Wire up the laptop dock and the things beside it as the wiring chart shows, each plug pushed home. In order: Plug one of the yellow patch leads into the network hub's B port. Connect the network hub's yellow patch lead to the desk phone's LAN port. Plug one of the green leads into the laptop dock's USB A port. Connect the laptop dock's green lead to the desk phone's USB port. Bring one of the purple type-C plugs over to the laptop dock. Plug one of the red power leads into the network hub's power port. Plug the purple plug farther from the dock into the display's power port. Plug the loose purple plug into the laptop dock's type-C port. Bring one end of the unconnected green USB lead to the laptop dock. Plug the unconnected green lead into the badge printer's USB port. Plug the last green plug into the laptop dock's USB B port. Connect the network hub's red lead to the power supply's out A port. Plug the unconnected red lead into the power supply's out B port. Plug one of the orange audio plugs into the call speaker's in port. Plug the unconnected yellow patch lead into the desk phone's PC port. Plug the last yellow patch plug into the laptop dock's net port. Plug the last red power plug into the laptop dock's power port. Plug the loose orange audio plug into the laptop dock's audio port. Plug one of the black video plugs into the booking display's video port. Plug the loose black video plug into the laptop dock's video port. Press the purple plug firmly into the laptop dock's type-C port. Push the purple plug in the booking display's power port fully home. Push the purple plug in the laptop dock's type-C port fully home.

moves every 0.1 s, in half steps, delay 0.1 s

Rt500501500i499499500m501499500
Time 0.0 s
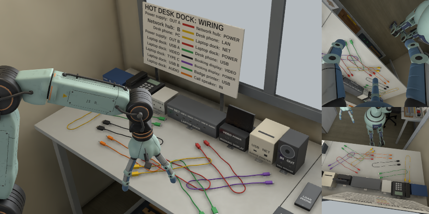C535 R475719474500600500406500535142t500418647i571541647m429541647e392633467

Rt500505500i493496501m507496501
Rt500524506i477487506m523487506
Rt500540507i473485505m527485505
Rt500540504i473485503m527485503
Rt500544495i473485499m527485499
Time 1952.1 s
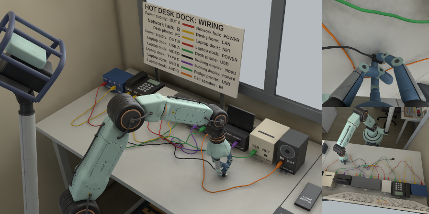C535 R539786541509599491570488430018t500529602i511504647m490504647e459692516

R501500497500514500500
R502500499500508500500
hold
hold
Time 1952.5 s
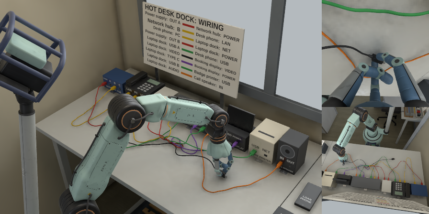C535 R539786540508599490563488423018t500529602i511504647m490504647e460692516

hold
hold
hold
hold
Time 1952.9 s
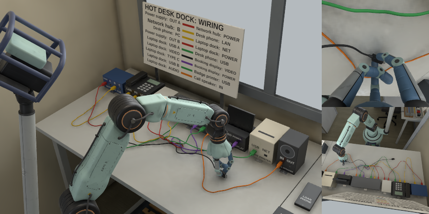C535 R539786540508599490563488423018t500528602i511504647m490504647e460692516

hold
hold
hold
R501498502505496497500
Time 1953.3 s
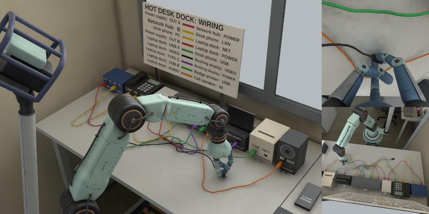C535 R539786540508599490563488423018t500529602i511504647m490504647e460692516

R502498503508492493500
R502496503510490489500
R503498505512490488500
R503498505512488488500
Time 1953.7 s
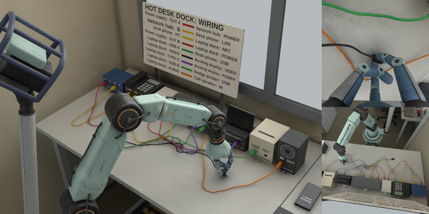C535 R540786541514599497566488426018t500528602i511504647m490504647e457690515

R505498504512488488500
R505498504515486486500
R505498504515486486500
R504498507517486485500
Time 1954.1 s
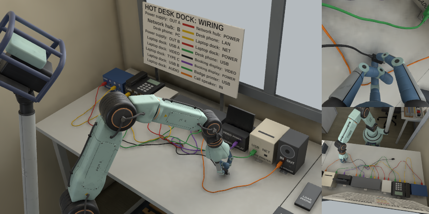C535 R541785543523597509572489432018t500529602i511504647m490504647e453687512

R504500507517484485500
R505500504518484487500
R505500504518486487500
R505502504520488486500
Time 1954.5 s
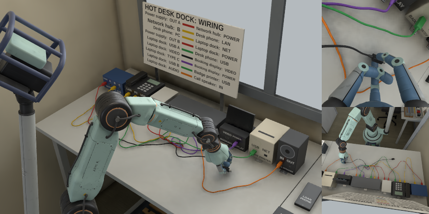C535 R543785545531592525579490439018t500529602i511504647m490504647e450685510

R505502504521488488500
R506502503522488490500
R505502504520488491500
R505504504519488489500
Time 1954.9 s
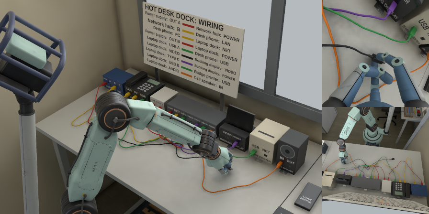C535 R544785546536584541583491445018t500529602i511504647m490504647e450684508

R505504504517488490500
R504504502518490492500
R505502504517490493500
R504502502514492492500
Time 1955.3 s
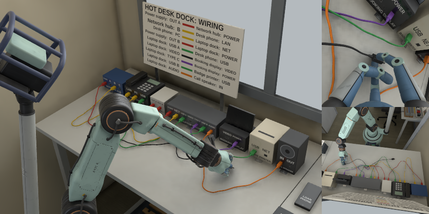C535 R545786547538574555586492450018t500529602i511504647m490504647e453685507

R504502502512494493500
R503500501507496496500
R500500500
hold
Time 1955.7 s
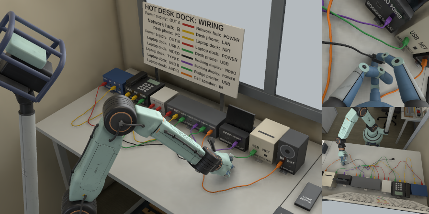C535 R546786548539569561588492453018t500528602i511504647m490504647e455687506

hold
hold
R500502500
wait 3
Ri506503500m503502499
Ri509505500m505503498
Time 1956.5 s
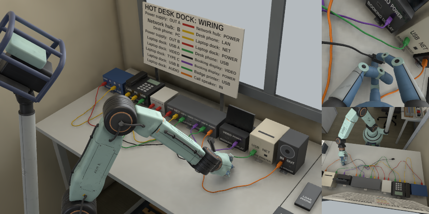C535 R546786548539569561588492454018t500529602i511504647m490504647e455687506

Ri510506499m506503497
Rm506501497
Ri500502500m503499498
Ri492498501m499496500
